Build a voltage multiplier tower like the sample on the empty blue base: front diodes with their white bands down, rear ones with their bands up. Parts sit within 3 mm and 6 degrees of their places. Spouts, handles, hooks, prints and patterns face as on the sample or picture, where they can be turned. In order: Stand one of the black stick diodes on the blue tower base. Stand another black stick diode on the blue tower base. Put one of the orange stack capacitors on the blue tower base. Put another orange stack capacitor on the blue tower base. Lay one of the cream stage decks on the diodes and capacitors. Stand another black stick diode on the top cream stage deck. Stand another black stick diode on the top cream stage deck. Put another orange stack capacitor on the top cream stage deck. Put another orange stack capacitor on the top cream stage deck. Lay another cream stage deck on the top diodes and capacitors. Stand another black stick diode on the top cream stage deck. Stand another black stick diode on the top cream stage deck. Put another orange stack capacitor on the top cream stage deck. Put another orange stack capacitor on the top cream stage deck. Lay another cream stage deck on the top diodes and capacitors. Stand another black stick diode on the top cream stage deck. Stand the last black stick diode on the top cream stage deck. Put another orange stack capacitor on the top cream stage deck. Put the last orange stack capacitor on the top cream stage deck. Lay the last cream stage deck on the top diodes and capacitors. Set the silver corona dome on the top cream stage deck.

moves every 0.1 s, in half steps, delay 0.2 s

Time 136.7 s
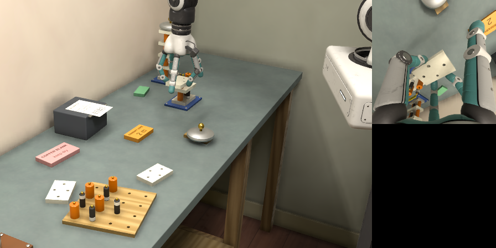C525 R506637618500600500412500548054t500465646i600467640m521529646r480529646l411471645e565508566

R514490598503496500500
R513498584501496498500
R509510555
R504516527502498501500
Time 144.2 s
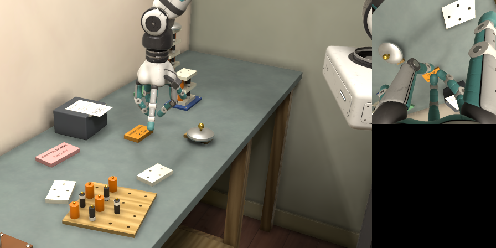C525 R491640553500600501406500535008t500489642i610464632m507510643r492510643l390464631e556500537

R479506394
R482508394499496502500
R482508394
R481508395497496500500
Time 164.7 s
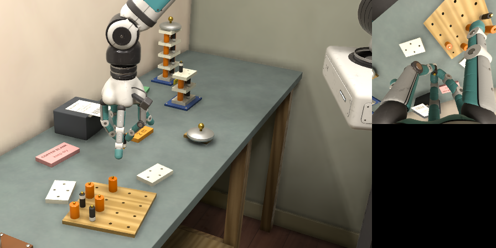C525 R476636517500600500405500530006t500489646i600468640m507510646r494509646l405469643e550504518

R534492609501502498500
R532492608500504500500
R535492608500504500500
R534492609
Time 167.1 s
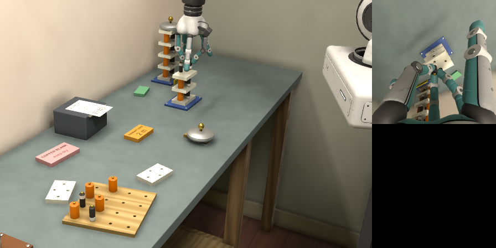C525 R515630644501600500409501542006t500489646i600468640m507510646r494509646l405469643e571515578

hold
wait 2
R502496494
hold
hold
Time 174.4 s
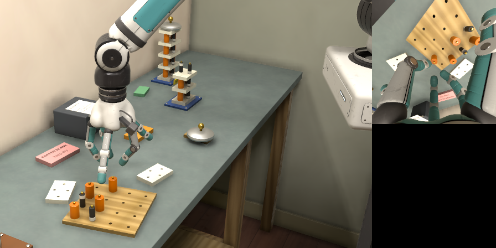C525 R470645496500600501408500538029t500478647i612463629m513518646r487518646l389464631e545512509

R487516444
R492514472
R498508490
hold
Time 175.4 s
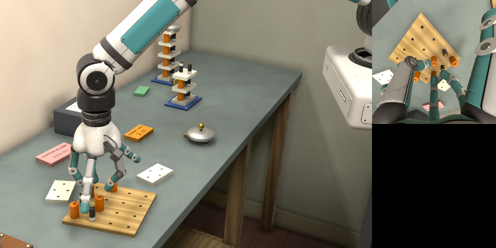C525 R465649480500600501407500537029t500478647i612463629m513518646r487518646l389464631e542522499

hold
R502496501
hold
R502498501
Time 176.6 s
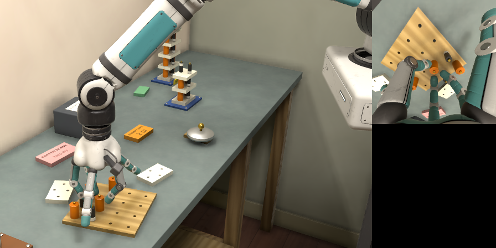C525 R465658480500600501407500537029t500478647i612463629m513518646r487518646l389464631e540528499

hold
Rt500501500m500499500r500499500l498499498
Rt500505500m498496500r503496500
Rm496494500r505494500
Rt500505500m497496500r503496500
Rt500505500m497496500r503496500
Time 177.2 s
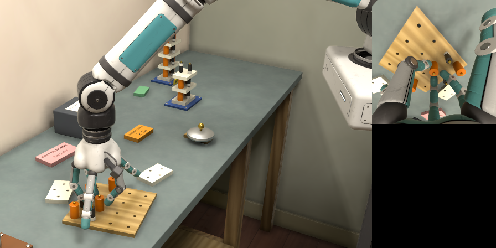C525 R465659480500600501407500537026t500479647i612463629m513517646r487517647l389464631e539529499

Rt500504498m498497498r502497498
Rt500514491i498501502m492489492r507489492l501500500
Rt500522484i496502504m487483486r512483486l504501503
R502496501t500522485i494502505m488483487l506502505
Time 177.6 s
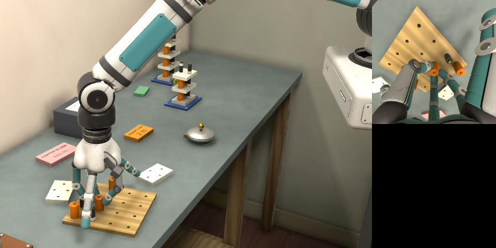C525 R465659480500600501407500537017t500483647i612463629m510514647r491513647l389464631e539529499

R503482503t500523484i494502505m487482486r512483487l505502504
R503466505t500525482i494502505m486481484r513482485l503501502
R508450522i494502505m486480484r513481485l502500501
R514440546498502499500i494502504
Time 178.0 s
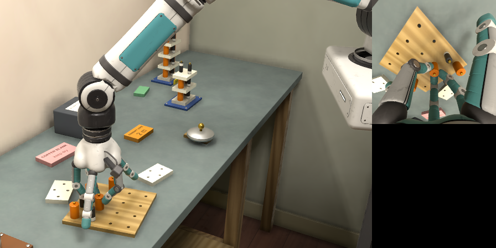C525 R465658480500600501407500537014t500485645i607465634m509513646r492512645l398467638e540528499

R520442572498506499500i494502504l498499499
R526452590500506500500i493502504
R528460597500504500500i493502504
R529466600500504500500i493502504
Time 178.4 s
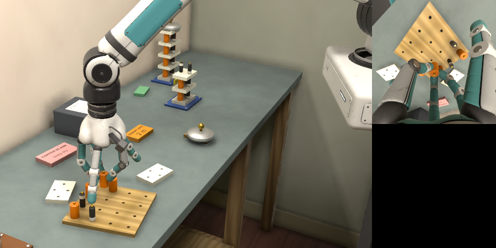C525 R468647489500600500408500539014t500485645i600468639m509513646r492512645l403468642e543517504

R529470603500506500500i493502503
R529472603500506500500
R529474603501504498500
R529474603501504498500
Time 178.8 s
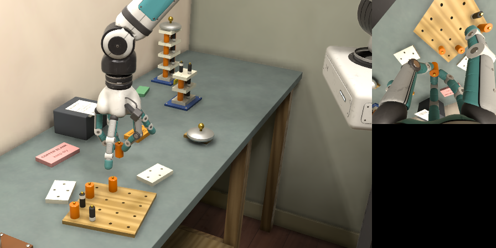C525 R474640511500600500409500542014t500485645i592470644m509513646r492512645l400467640e548507515

R529474603500506500500
R530474601500506500500
R530474601501504498500
R529474603503504500500
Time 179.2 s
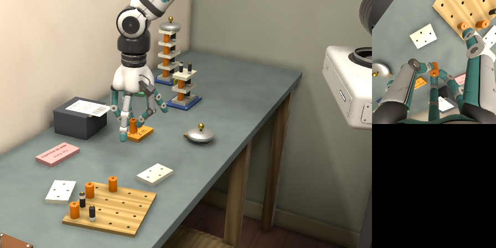C525 R480634533500600499411500546014t500485645i589471645m509513646r492512645l400467640e553501526

R529476603500506500500
R530474601500506500500
R529474603500506500500
R529474603
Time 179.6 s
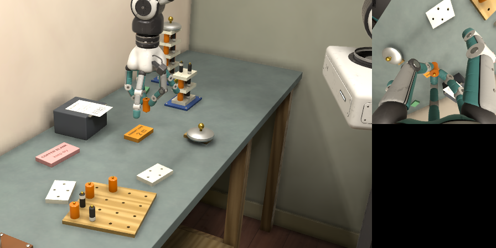C525 R486629555500600499413500549014t500485645i589471645m509513646r492512645l400467640e559497536

R530474601503504500500
R529474600503506500500
R529474600500506500500
R529474600500506500500
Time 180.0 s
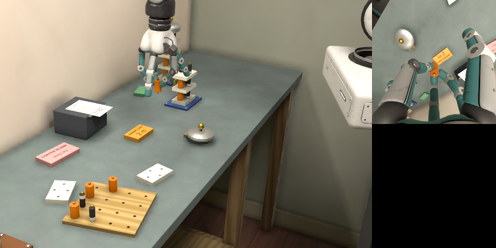C525 R492624577500600500415500552014t500485645i589471645m509513646r492512645l400467640e564495545

R530476601
R530474601501504498500
R529474600501506498500
R529474600502506501500
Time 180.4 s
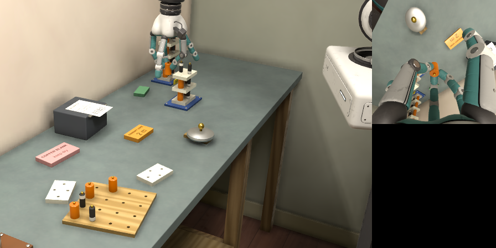C525 R499619599500600499417500555014t500485645i589471645m509513646r492512645l400467640e568496554

R529476600502504501500m486479483r514482485l501501500
R530478601500504500500
R530486601501506498500l502501501
R529498600501506498500l505502503
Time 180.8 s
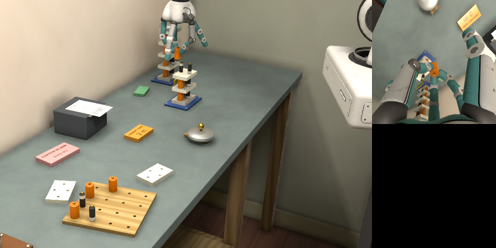C525 R505613621500600500419500558014t500485645i589471645m509512646r492512645l401468640e571499563

R527518593502504501500l506502503
R526540582502504501500
R519560558502504501500l504501502
R510572535500504500500l504501502
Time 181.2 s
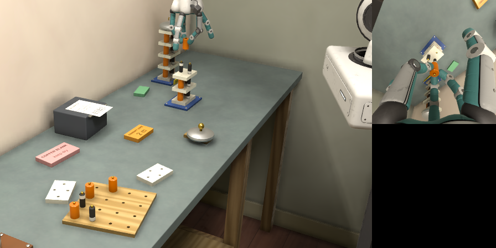C525 R511614643500600499421500561014t500485645i589471645m509512646r492512645l406470643e572508574

R506560515503504500500
R503540503
R503518497
R503504497500500500500
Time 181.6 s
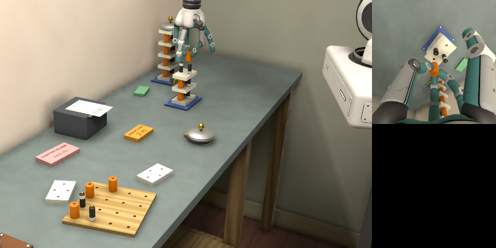C525 R513628653500600499423501564014t500485645i589471645m509512646r492512645l410471645e571520581

hold
hold
R501498498
hold
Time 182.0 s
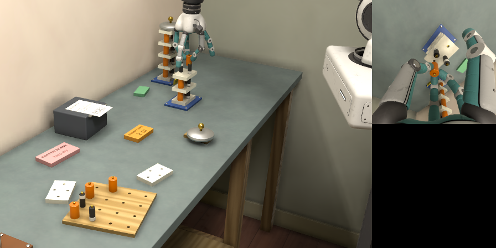C525 R514630653500600500423500564014t500485645i589471645m509512646r492512645l411471645e570521582

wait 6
R502496494
hold
hold
R503498497
hold
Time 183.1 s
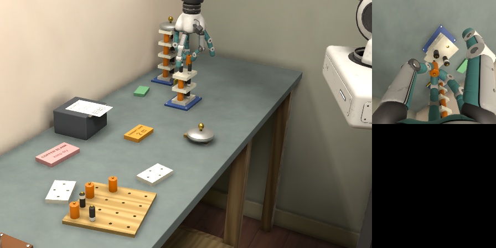C525 R514630652500600500423500564014t500485645i589471645m509512646r492512645l411471645e570521581

hold
R503502497500500503500
R503508497500500506500r513482486
R504512498
R504512498
R501510498
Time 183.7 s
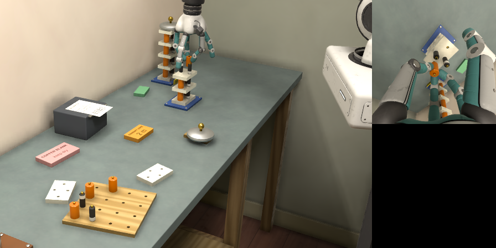C525 R514631652498600500423499564014t500485645i589471645m509512646r492512645l411471645e571520581

R501506498
R501504498
R503506497
R503508497
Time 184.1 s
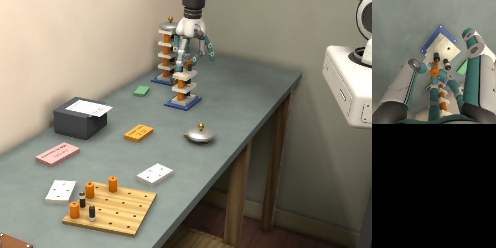C525 R514634652498600500423498564014t500485645i589471645m509512646r492512645l411471645e570522582

R503510497
R503514497
R504516495
R504518495t501524483m485479482
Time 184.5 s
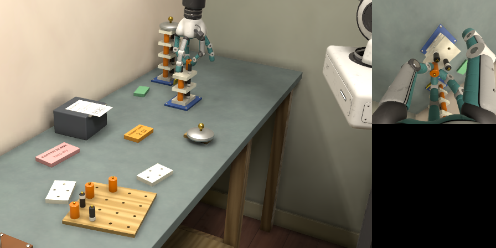C525 R514634652498600500423498564014t500485645i589471645m509512645r492512645l411471645e570522582

R505520494
R505522494
R505524494m486480485r513480485
R505526494
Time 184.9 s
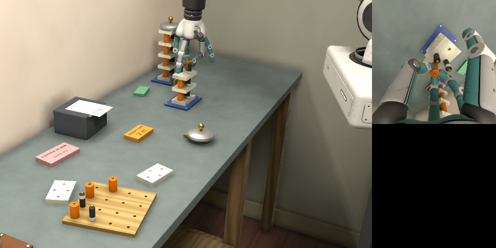C525 R514635652497600501423498564013t500486645i589471645m509512645r492512645l411471645e570522582

R505530494
hold
hold
R504512495
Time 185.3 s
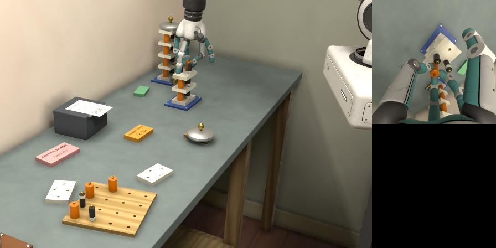C525 R514636652497600501423497564013t500486645i589471645m509513645r492512645l411471645e570522582

R503500497t500519487m489485489r510485489
R501498498t500507497m496494497r504494497
Rt500500499m500500499r500500499
Rt500500499m500501500r500501500
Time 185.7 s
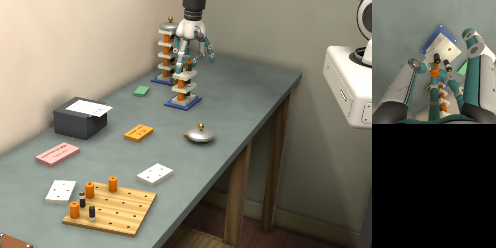C525 R514635652498600500423498564014t500485645i589471645m509513645r492512645l411471645e570522582

Rt500500499
Rm500501500r500501500
R503498497t500498500i503499499m502502500r498503500l497499499
Rm502502500
Rt500498500m502502500r498503500l498499499
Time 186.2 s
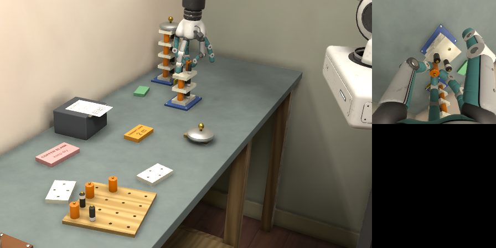C525 R514635652498600500423498564018t500483645i589471645m511514646r491514645l411471645e570522582

Ri507498496r498502500l494498496
R501494498t500498501i513496492r498501501l489496493
R501480498t500498501i516495490m501501501r498501501l487496492
R501464496t500498501i514496490l487496491
R498454480i509497493m500501501l490497492
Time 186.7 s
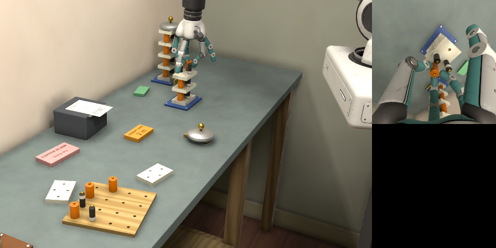C525 R514635652498600500423498564025t500480645i597469641m513517646r488517645l403469641e570522582

R492454462500498500500m500501500
R483466433500494500500t500499501i503499497l496499496
R476484407498494499500
R474498394498494499500l498499498
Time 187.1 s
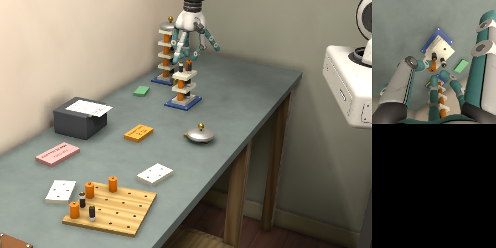C525 R513627648498600500423498563027t500479646i612464630m513518647r487518646l390464632e571515579

R472506393500494500500i503499497
R472510393500494500500
R474512394500494500500
R474514394500494500500
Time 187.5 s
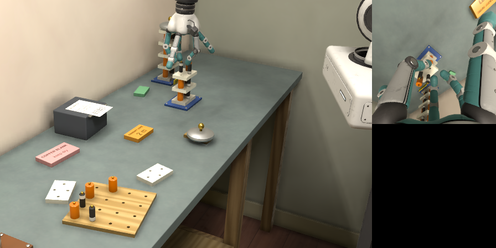C525 R507626627498600500420499560028t500478647i610464632m513518646r487518646l387463629e569506568

R474516394498494499500
R471514395498494499500
R471516395500494500500
R472516396499494502500
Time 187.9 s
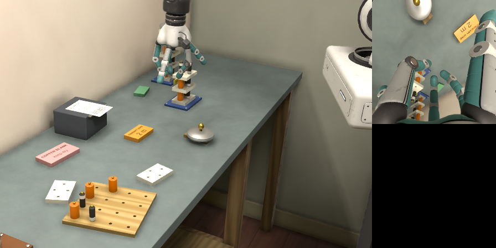C525 R500629604499600500417499556028t500478647i611464631m513518646r487518646l387463629e565502558

R474514394499494502500
R472514396500494500500
R472514396500494500500
R472516396497494500500
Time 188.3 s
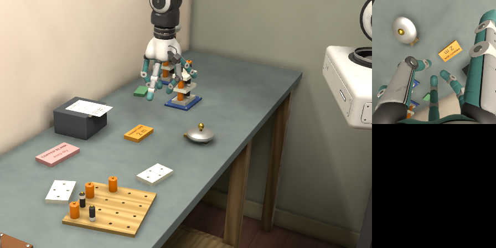C525 R493633581499600500415499552028t500478647i611464631m513518646r487518646l387463629e561500548

R474516397497494500500
R474516397500494500500
R472514396500494500500
R472514396500494500500
